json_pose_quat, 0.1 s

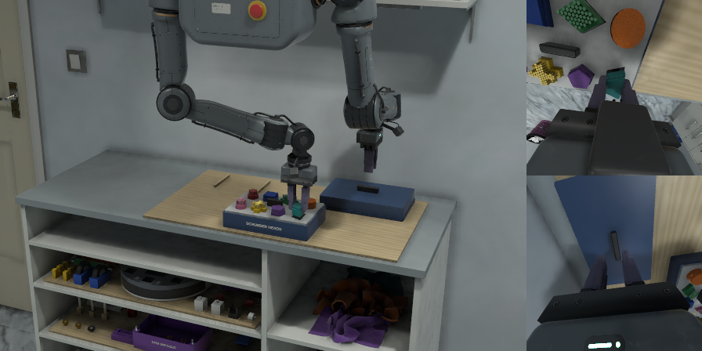R 442 -222 138, 0 0 -100, -100 0 0, 30. L 146 -89 96, 0 0 -100, 0 -100 0, 29. Base. Camera -1766 -760 928, 87 36 -34, 38 -92 1
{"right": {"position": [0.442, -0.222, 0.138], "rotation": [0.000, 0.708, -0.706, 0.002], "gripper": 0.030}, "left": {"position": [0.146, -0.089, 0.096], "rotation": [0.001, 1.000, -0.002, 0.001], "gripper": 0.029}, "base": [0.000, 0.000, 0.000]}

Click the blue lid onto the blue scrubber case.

{"right": {"position": [0.441, -0.222, 0.134], "rotation": [0.001, 0.709, -0.705, 0.002]}, "left": {"position": [0.146, -0.089, 0.095], "rotation": [0.001, 1.000, 0.000, 0.001], "gripper": 0.001}}
